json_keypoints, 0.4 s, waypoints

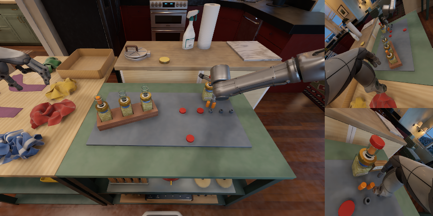R 712 -307 87, 0 -1 -100, 69 -72 1, 19, tips 15 26 134, 16 75 135, 7 47 80, -11 43 71. L 545 481 305, 0 0 -100, -54 84 0, 67, tips 12 -9 134, 25 -93 136, 7 -93 135, -11 -43 71. Base. Head 0 46. Camera 136 2 600, 69 0 -72, 0 -100 0
{"right": {"points": [711.7, -305.9, 207.4, 698.5, -292.9, 87.3, 725.3, -320.6, 87.5], "thumb": [14.6, 26.4, 134.1], "index": [16.4, 75.3, 135.1], "middle": [6.7, 47.0, 80.2], "ring": [-10.8, 43.5, 71.2]}, "left": {"points": [544.5, 480.9, 425.2, 521.3, 517.6, 305.1, 568.2, 443.7, 305.3], "thumb": [11.8, -9.1, 134.0], "index": [25.4, -92.9, 135.5], "middle": [6.8, -92.6, 135.4], "ring": [-10.5, -43.3, 71.4]}, "base": [0.0, 0.0, 0.000], "head": [0.001, 0.799]}

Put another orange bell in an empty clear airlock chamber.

{"right": {"points": [710.4, -306.1, 181.2, 697.9, -293.0, 61.3, 723.0, -319.0, 61.2], "thumb": [15.1, 28.9, 134.1], "index": [16.3, 73.2, 135.1], "middle": [7.1, 47.3, 80.2]}, "left": {"points": [544.7, 480.9, 425.1, 521.4, 517.7, 305.0, 568.4, 443.6, 305.3], "thumb": [11.7, -9.4, 134.1], "index": [25.4, -93.6, 135.5], "middle": [6.1, -93.2, 135.4], "ring": [-10.6, -43.9, 71.4]}, "base": [-0.1, 0.0, 0.000]}
